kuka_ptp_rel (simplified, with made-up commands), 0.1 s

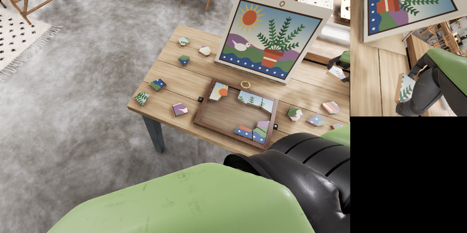R joints -50 93 46 37 74, 344 -751 96, 7 -30 -95, 98 18 1, 37, tips 15 10 124, 16 80 125, 7 45 63, -10 43 56. Torso joints 686. Base. Head -17 64. Camera 109 -19 619, 42 -13 -90, -30 -95 0

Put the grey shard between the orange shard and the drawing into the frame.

GRIP(21.7)
SET_torso({t1 9.9})
